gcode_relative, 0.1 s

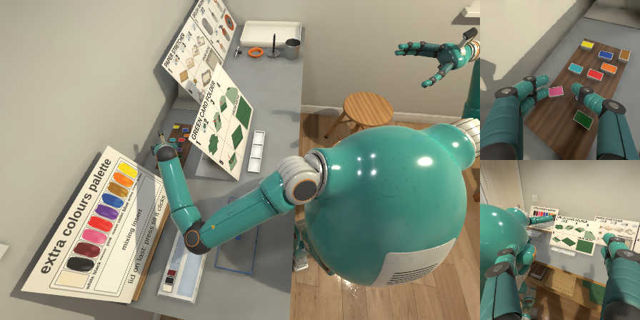R 293 -198 388, 3 99 -11, 99 -2 12, 126, tips 0 -75 146, 12 74 147, -12 74 147. L 433 671 64, 72 23 -65, 17 -97 -16, 34, tips 0 26 145, 12 -25 147, -12 -25 147. Base. Camera -211 409 847, 54 -5 -84, -19 -98 -7

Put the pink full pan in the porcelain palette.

T2 G91 G1 X2.6 Y2.1 Z-4.0 A0.0 B-0.2 C0.1 S33.8
